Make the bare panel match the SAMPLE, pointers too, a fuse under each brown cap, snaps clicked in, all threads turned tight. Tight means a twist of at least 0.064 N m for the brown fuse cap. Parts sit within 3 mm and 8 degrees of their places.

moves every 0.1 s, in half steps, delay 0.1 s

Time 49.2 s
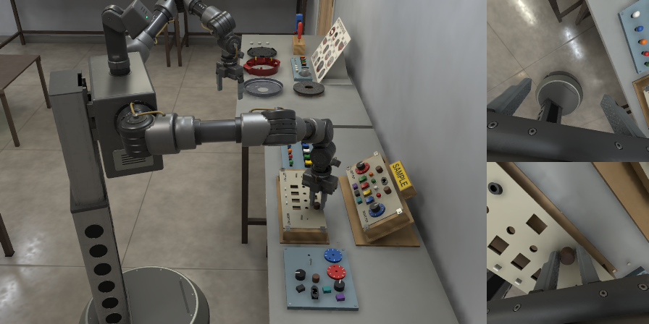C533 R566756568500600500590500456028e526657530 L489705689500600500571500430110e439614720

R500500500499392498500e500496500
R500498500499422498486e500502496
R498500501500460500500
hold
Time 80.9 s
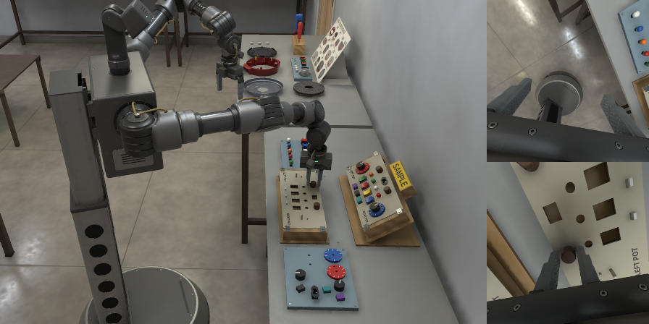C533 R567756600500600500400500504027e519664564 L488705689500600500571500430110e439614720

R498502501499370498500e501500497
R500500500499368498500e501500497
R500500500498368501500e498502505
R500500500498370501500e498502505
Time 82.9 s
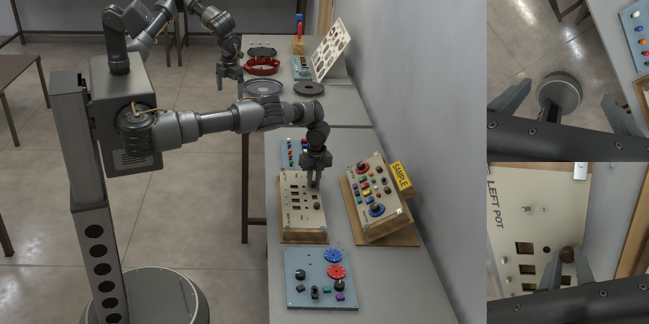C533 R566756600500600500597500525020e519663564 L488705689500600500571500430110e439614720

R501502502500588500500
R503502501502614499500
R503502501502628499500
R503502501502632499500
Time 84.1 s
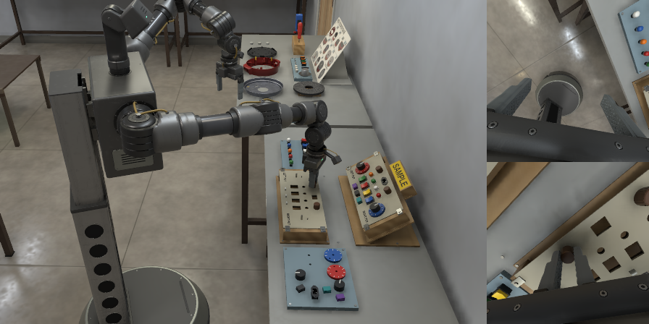C533 R566756600500600499444499417020e518669566 L488705689500600500571500430110e439614720

R502500499502632499500e504498492
R502500499502632499500e504498494
R502500499502632499500e503502497
R502500499500630500500e499496498
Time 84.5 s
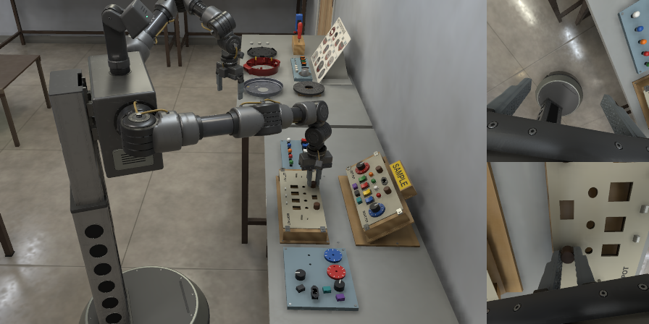C533 R566756600500600500400500492020e518669566 L488706689500600500571500430110e439614720

R502500499500632500500
R502500499500626500500e499500503
R502500499500606500500e499496496
R502500499499580498500
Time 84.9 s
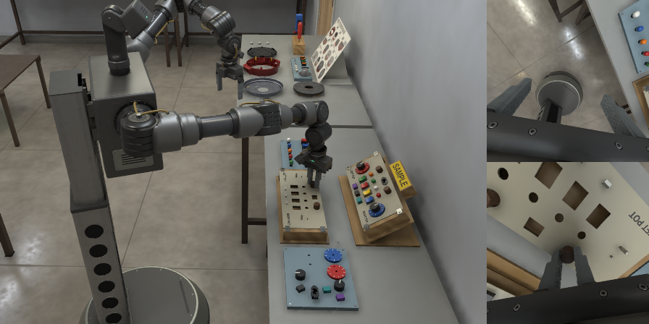C533 R566756600500600500430500571020e518670567 L488705689500600500571500430110e439614720

R499500498499546498500
hold
hold
hold
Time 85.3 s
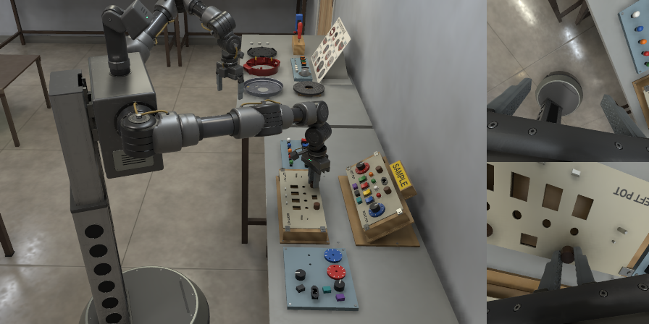C533 R567756600500600500452500588020e518669565 L489706689500600500571500430110e439614720

R500500500500500500510
R500500500500500500508
hold
hold
R500500500500494500500
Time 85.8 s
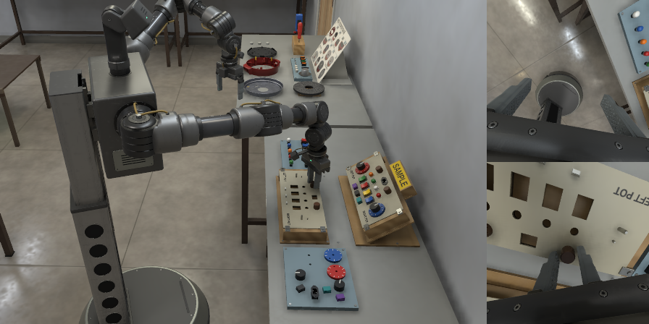C533 R567756600500600500452500588028e518670565 L488705689500600500571500430110e439614720

R500500500500468500500
R500498500500434500500
R500498500499402498500
R499500498499382498500
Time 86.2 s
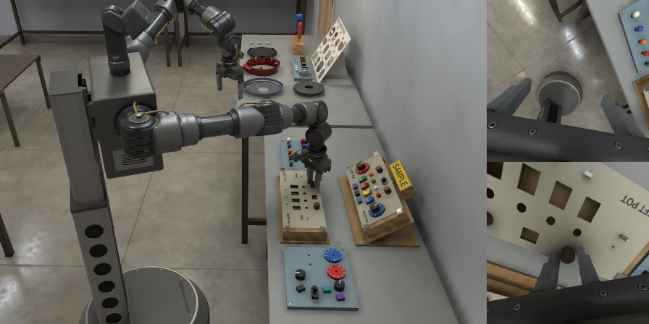C533 R567756600500600500435500576028e519669565 L488706689500600500571500430110e439614720

R499500498498370501500
R499500498498368501500e499484503
R501498502500368500500e499492503
R500500500500370500500e499496498
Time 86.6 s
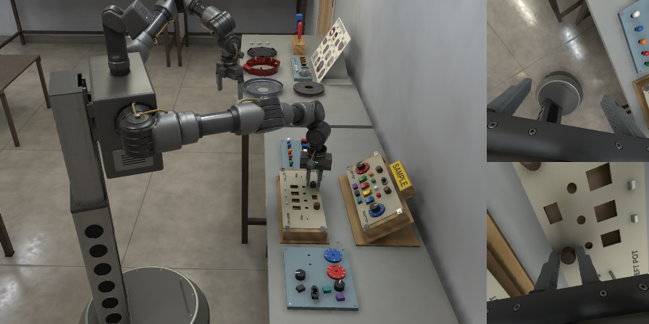C533 R566756600500600500400500502028e519665564 L489705689500600500571500430110e439614720

R500502500500368500500e501502502
R500500500499368498500e501500497
R500498500499368498500e501502497
R499500498500368500500e502502499
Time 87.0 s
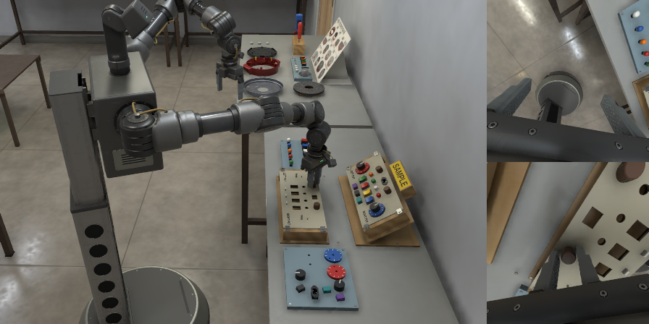C533 R567756600500600500436500423028e519664564 L489705689500600500571500430110e439614720

R500500500500368500500e502500499
R500500500500368500500e499496498
R500498500499370498500e501498497
R500498500499368498500e500500500
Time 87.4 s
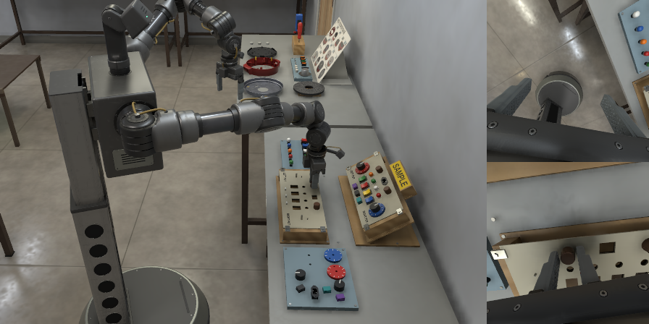C533 R567756600500600500520500402028e519664564 L489706689500600500571500430110e439614720

R500500500500368500500e501502502
R500502500498368501500e498498505
R500500500498368501500e499498503
R500496500500372500500e499496498
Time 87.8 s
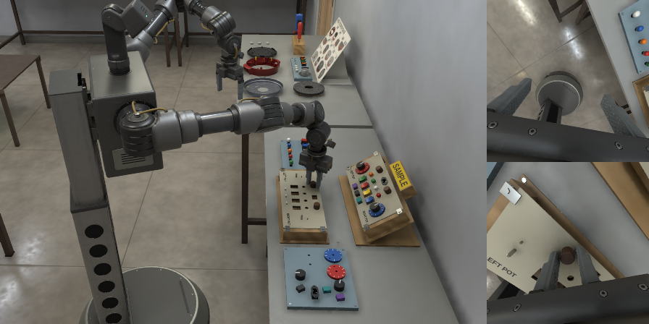C533 R567756600500600500589500455028e519664564 L488706689500600500571500430110e439614720

R497500499500388500500e501504497
R499498498500408500487
R499502498500444500500
hold
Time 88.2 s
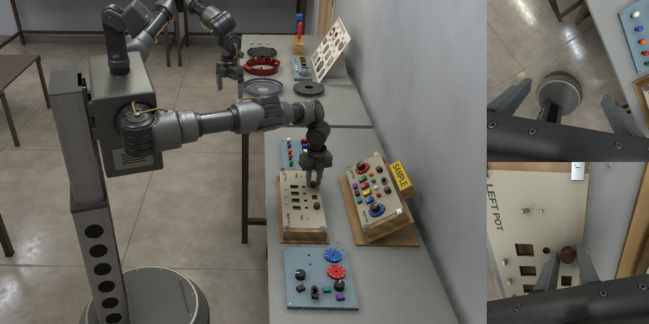C533 R566756600500600500595500530028e519664564 L488705689500600500571500430110e439614720

R500500500500496500500
hold
hold
R500500500500504500492
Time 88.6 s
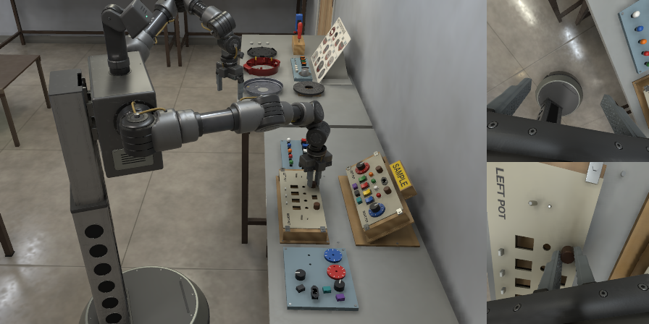C533 R566756600500600500592500540020e519663564 L488706689500600500571500430110e439614720

R500502500500526500500
R500502500500552500500
R501502502500586500500
R503502501500614500500
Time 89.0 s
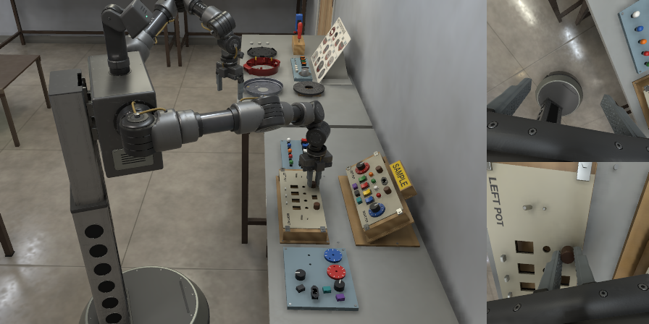C533 R566756600500600500597500524020e519664564 L488705689500600500571500430110e439614720

R503502501502628499500
R503502501502632499500
R503502501502632499500e499512503
R503502501500632500500e498500501
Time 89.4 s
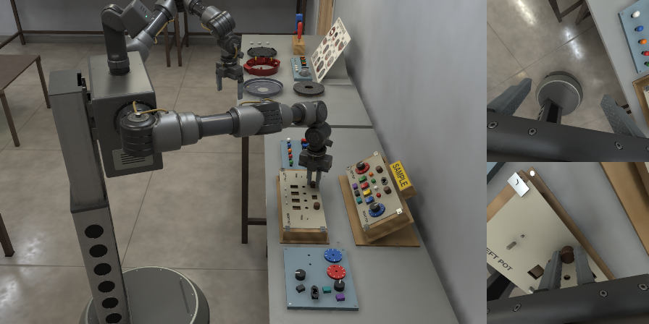C533 R566756600500600500584500446020e518669566 L488705689500600500571500430110e439614720

R503502501502634499500
R503502501502632499500e501502497
R503502501502632499500e501498497
R502502499502632499500e503498497
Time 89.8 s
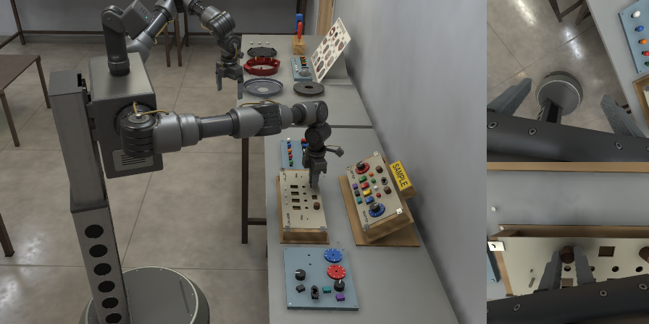C533 R566756600500600500511500401020e518670566 L488705689500600500571500430110e439614720

R502502499502632499500e503502497
R502502499502632499500e503502497
R502502499500630500500e500498500
R502500499500630500500e499496498
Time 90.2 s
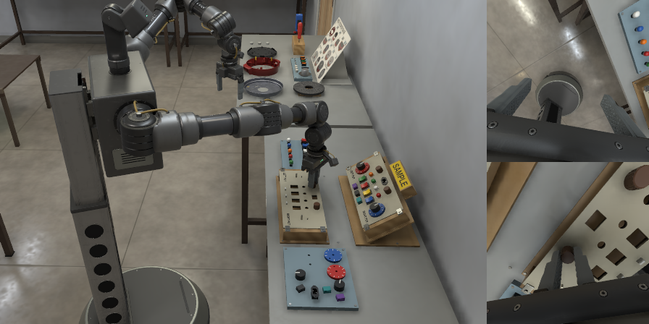C533 R566756600500600500429500430020e518670566 L488706689500600500571500430110e439614720

R502500499500632500500e499498498
R502500499502632499500
R502500499501632497500e503504497
R502500499499626498500e499496498
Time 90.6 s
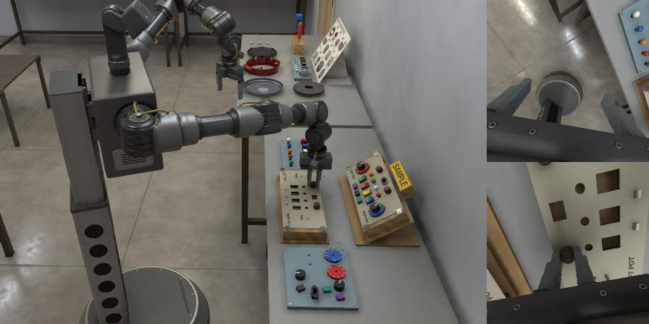C533 R566756600499600500401499512020e518670566 L488706689500600500571500430110e439614720

R502500499500606500500
R502500499500580500500e499498498
R502500499499546498500
hold
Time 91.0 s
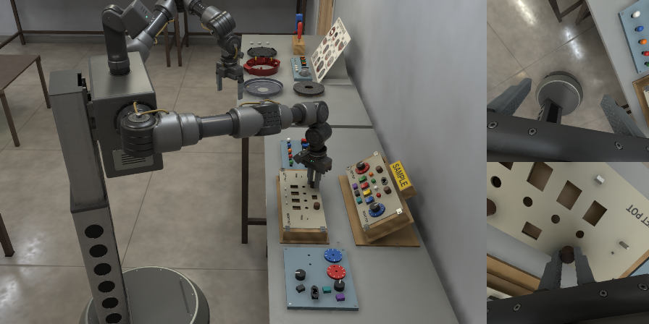C533 R567756600500600500434500575020e518670566 L488706689500600500571500430110e439614720

hold
hold
R499500498500500500510
R499500498500500500507
hold
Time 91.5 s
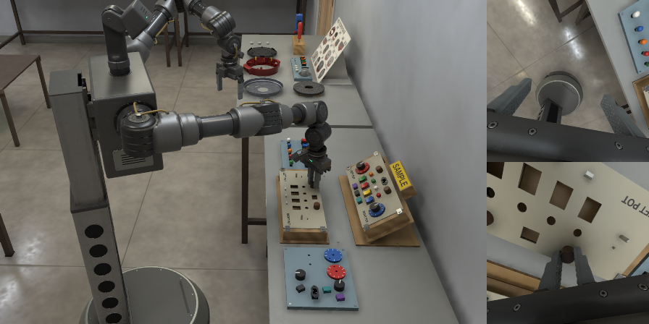C533 R567756600500600500440500580020e518669566 L488705689500600500571500430110e439614720

R500500500
R500494500
R501482502
R499472496
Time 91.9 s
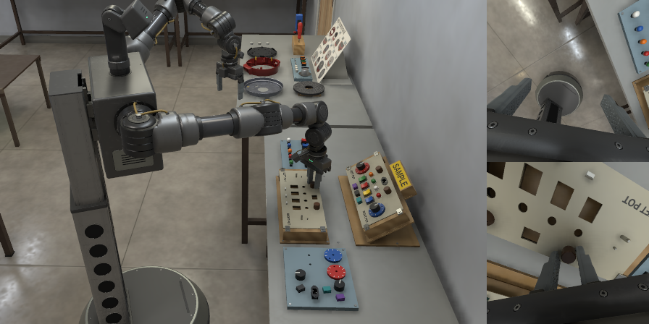C533 R567756600500600500440500580027e518669566 L489705689500600500571500430110e439614720

R498466488500498500500
R496470467500494500500e523462442
R494484443500488500500
R491496414500482500504
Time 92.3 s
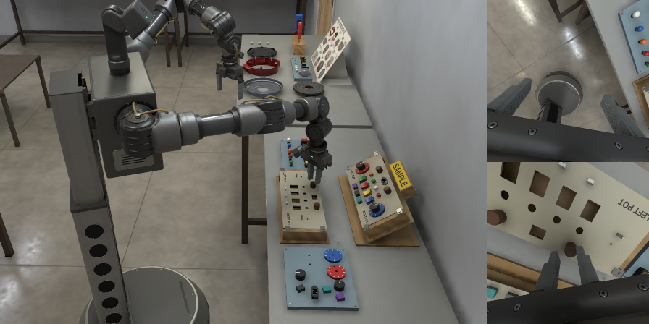C533 R566750597500600500439500579027e521664560 L488706689500600500571500430110e439614720

R488500387501476502500
R486500369501472502500
R483500357500470500500
R483500355500470500500e495478353
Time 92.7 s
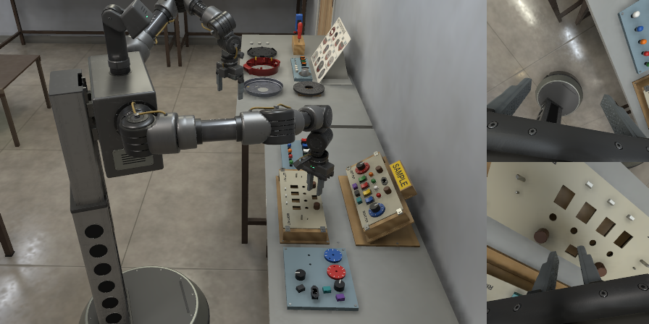C533 R564750577500600500427500569031e526660534 L489706689500600500571500430110e439614720

R483500355501470502500e484478365
R483500355499468503500
R485500354498468501500
R485500354500470500500
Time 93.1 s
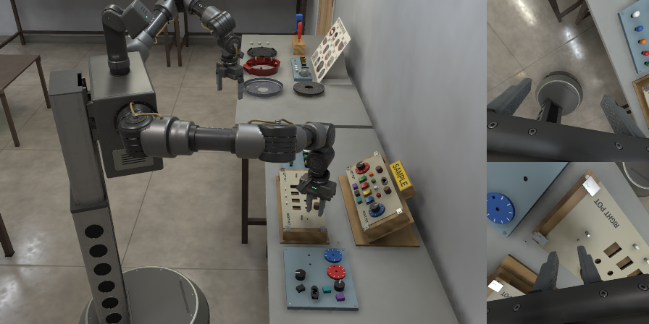C533 R561750548500600500414500552031e523656506 L488705689500600500571500430110e439614720

R484500352500470500500
R485500354500470500500e453492402
R485500354498468501500e450488410
R483500357498468501500e449492419
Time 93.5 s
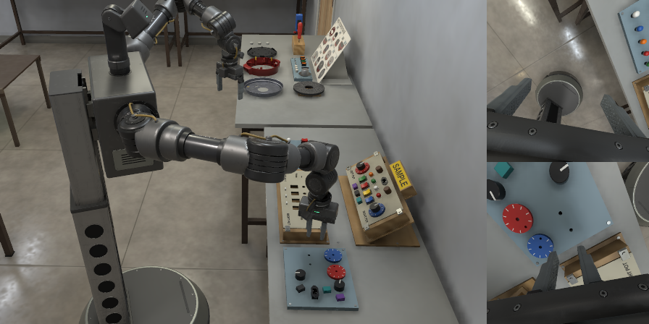C533 R558750519501600500405500532031e514655484 L489705689500600500571500430110e439614720

R484500359500470500500e446496422
R487502373500472500500e453508436
R489508389500476500500e460516449
R490522416498482501500e472520465
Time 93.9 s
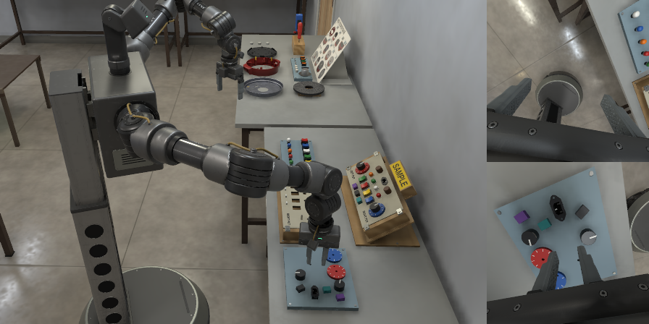C533 R555750491500600501401500512031e504654468 L488705689500600500571500430110e439614720

R495536446497488499500e488524485
R498540471e496528495
R500536487e500526496
R499524496500500500500e500522500
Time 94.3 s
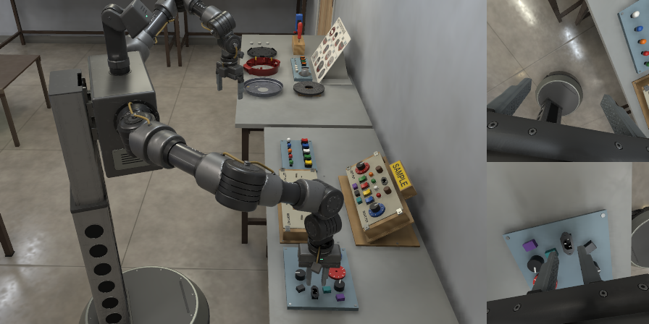C533 R553756479500600500400500503031e500659464 L489705689500600500571500430110e439614720

R501508502
hold
hold
hold
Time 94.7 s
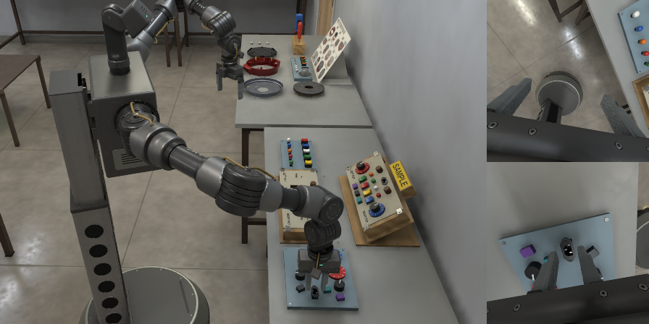C533 R553759478500600500400500503031e500661464 L489705689500600500571500430110e439614720

R500502500
R500508500
R500514500
R501516502
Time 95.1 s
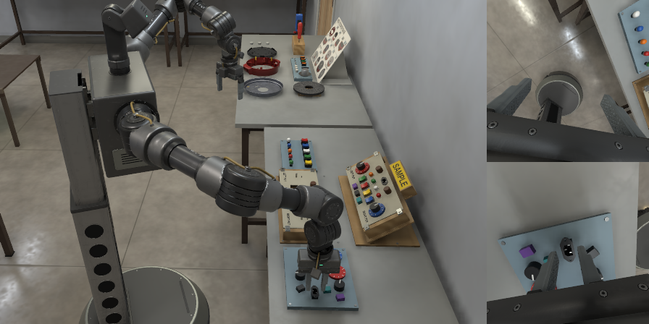C533 R553759478500600500400500503031e500662464 L488706689500600500571500430110e439614720

R501514502
R498510501
hold
R500502500
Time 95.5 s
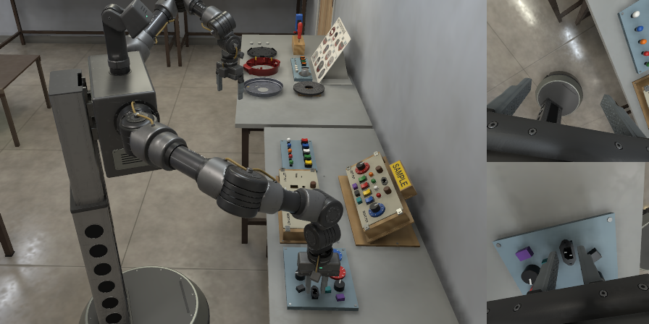C533 R553762479500600500400500503031e501663465 L489706689500600500571500430110e439614720

hold
R500500500500498500469
hold
R500498500500500500500
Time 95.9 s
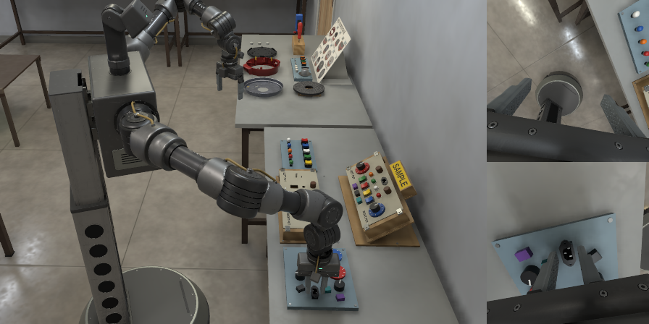C533 R553763478500600500400500502027e501663465 L489706689500600500571500430110e439614720

hold
R500500500
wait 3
R500490500
R500476500
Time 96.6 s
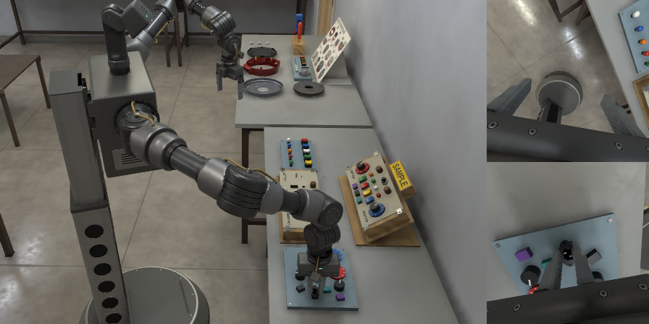C533 R553763478500600500400500502020e501663465 L488706689500600500571500430110e439614720

R501452502
R498434505
R501424519
R502428533
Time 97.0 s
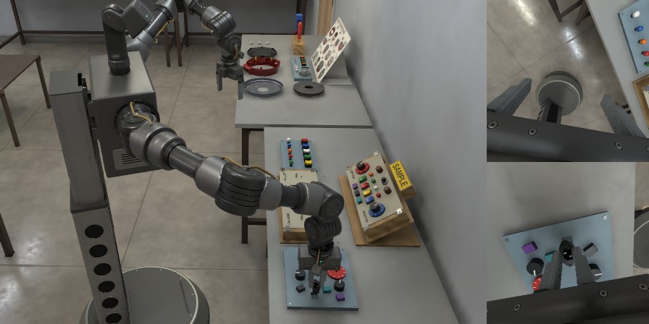C533 R553755479500600500400500502020e499660463 L489705689500600500571500430110e439614720

R507448559e516470520
R510468586
R513486610
R515496627
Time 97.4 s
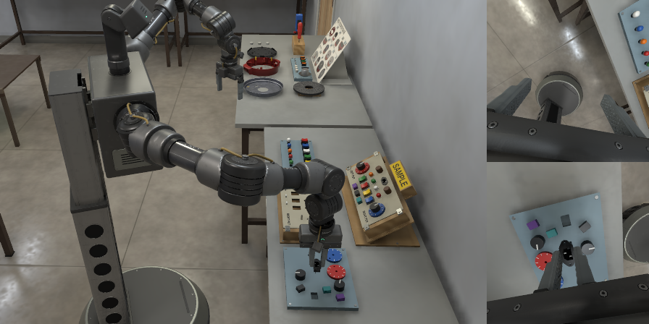C533 R554744489500600500400500502020e502654466 L488705689500600500571500430110e439614720

R516500637
R517500639e553492585
R516500641e552488596
R515500639e549484603
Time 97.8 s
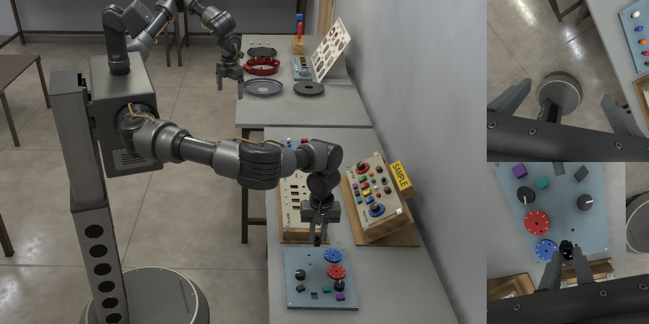C533 R558743515500600500400500502020e512654481 L489706689500600500571500430110e439614720

R516498641e544490607
R515500639e538494614
R515500639
R516498637
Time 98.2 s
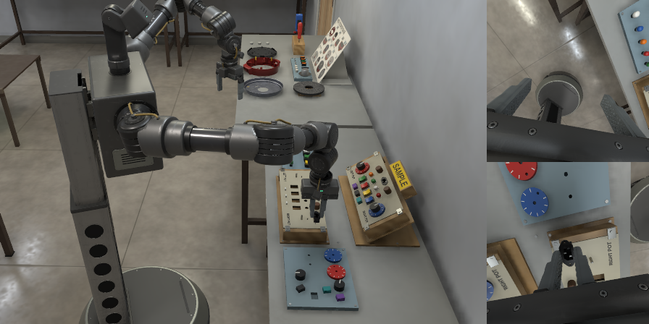C533 R561743543500600500400500502020e521651502 L488706689500600500571500430110e439614720

R515498633
R515500627
R514504612
R510512590
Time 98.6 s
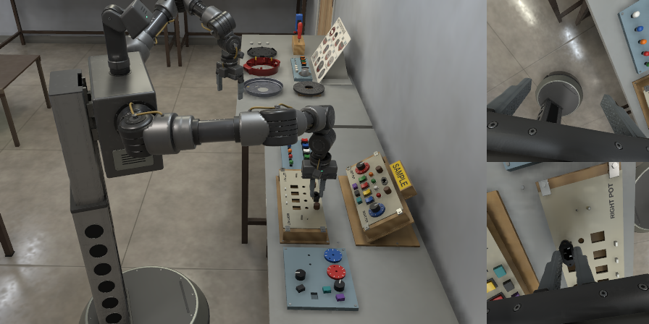C533 R564743569500600500400500502020e525653527 L489705689500600500571500430110e439614720

R506526562
R505538537
R504536516
R501526504
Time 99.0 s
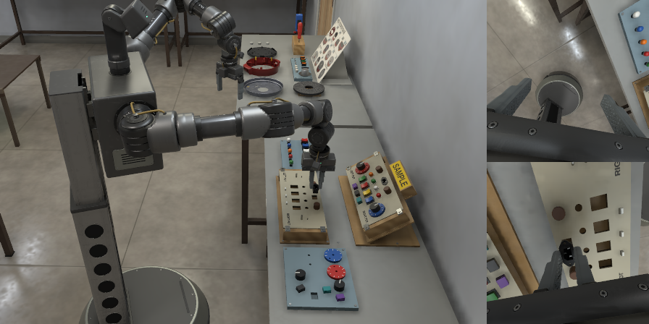C533 R566748584500600500400500502020e525658543 L488706689500600500571500430110e439614720

R500512500
hold
R500500500
hold
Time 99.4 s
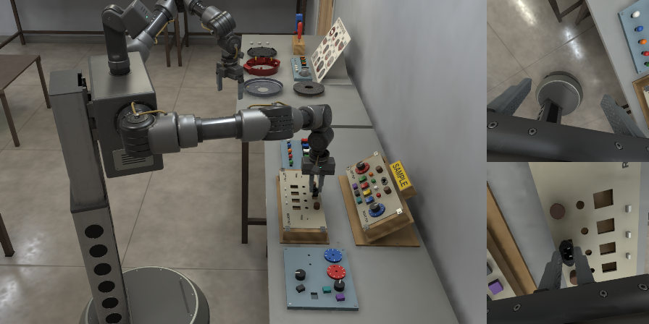C533 R566751584500600500400500502020e525661544 L488705689500600500571500430110e439614720

hold
R500502500
R498504501
R498506501
R500508500
R500508500
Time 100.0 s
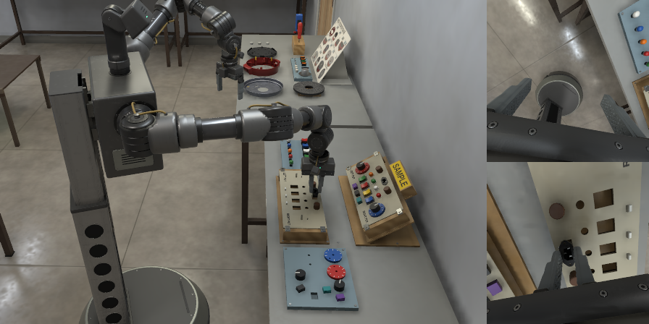C533 R566752584500600500400500502020e525661544 L488706689500600500571500430110e439614720

R500508500
R500508500
R499510498
R499510498
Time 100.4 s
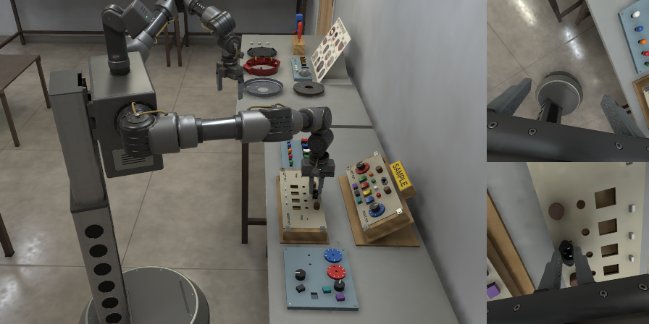C533 R566754584500600500400500502020e525662544 L488706689500600500571500430110e439614720

R500510500
R500512500
R498512501
R500510500
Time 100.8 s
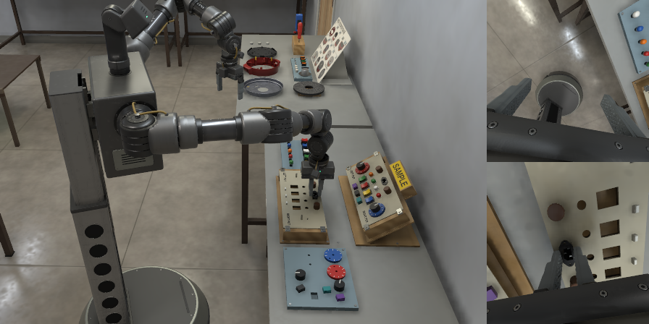C533 R566756584500600500400500502020e525664545 L488705689500600500571500430110e439614720

R500508500
hold
hold
hold
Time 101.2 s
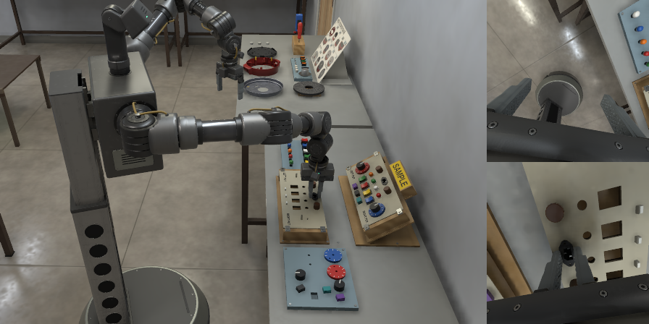C533 R566758584500600500400500502020e524665545 L488706689500600500571500430110e439614720

R500508500
R500516500
R500522500
R500528500
R499530498
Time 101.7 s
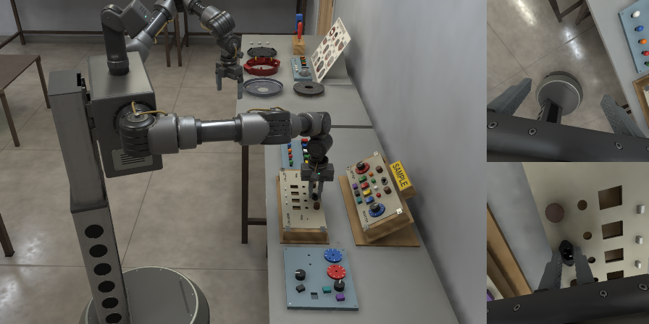C533 R566758584501600500400501503020e524666546 L488705689500600500571500430110e439614720

hold
R499526498
R499518498
R499508498
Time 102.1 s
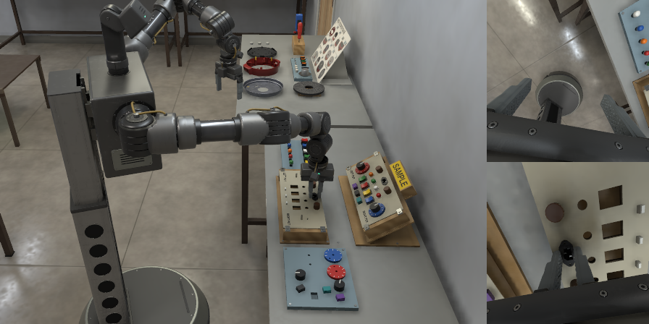C533 R566758584501600500400501503020e524666546 L488705689500600500571500430110e439614720

R499500498
R499498498
hold
hold
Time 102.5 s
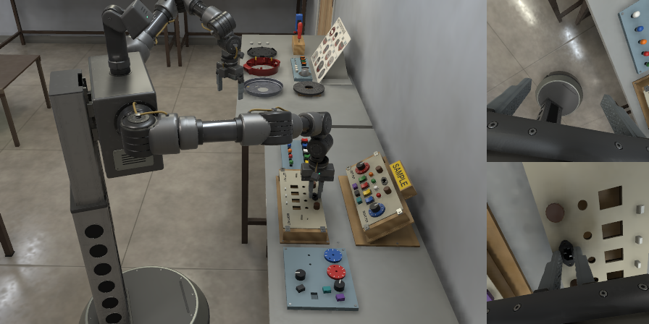C533 R566758584500600500400500502020e525665545 L489706689500600500571500430110e439614720

R500498500
hold
hold
R500510500
R500522500
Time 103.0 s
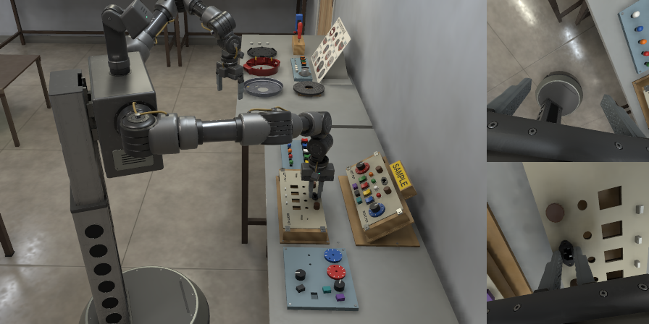C533 R566758584500600500400500502020e524665545 L489705689500600500571500430110e439614720

R499528498
R499536498
R499538498
hold
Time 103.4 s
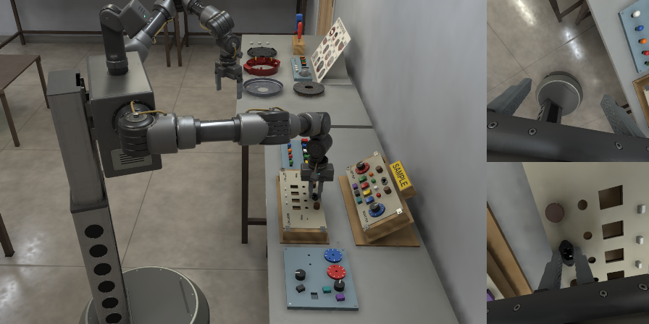C533 R566758584501600500400501503020e524666546 L487705689501600500571500430110e439614720

R499532498e500510500
R499524498
R499512498
R499500498
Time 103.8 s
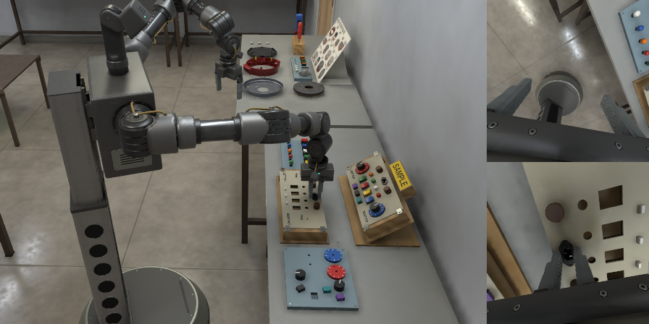C533 R566758584501600500400501502020e524665546 L488705689500600500571500430110e439614720

R499498498
hold
hold
R500498500
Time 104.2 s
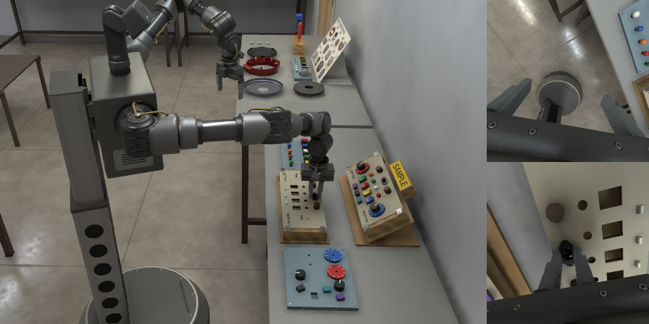C533 R566758584500600500400500502020e525665545 L489705689500600500571500430110e439614720

R500498500
hold
hold
R500500500500500500510
R500500500500500500508
